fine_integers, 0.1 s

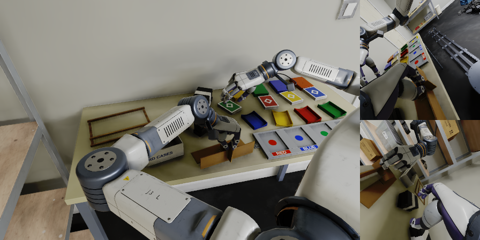R 528 -257 148, 43 21 -88, 21 93 32, 64, tips 15 7 124, 24 86 125, 7 87 125, -10 40 66, -22 39 60. L 415 -113 78, -4 -10 -99, 40 91 -11, 0, tips 16 -41 123, 25 -54 125, 6 -53 125, -10 -43 56, -22 -42 51. Base. Camera 69 378 671, 60 -49 -63, -65 -76 -3
52786,-25708,14802,3804,26732,3798,6430,1524,708,12439,2364,8623,12515,660,8654,12521,-989,4029,6610,-2150,3900,5962,41480,-11329,7772,-6407,-30546,1660,0,1607,-4119,12320,2470,-5369,12541,594,-5276,12522,-978,-4274,5553,-2172,-4185,5083,0,0,0

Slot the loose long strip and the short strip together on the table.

51892,-24651,13667,1350,27410,3508,6450,1537,685,12438,2361,8643,12514,660,8674,12523,-1017,4036,6673,-2114,3922,6013,41480,-11331,8872,-6402,-30549,1675,0,1760,-6661,11049,2137,-4230,12047,494,-3976,11822,-989,-4298,5520,-2135,-4185,5085,2,3,4
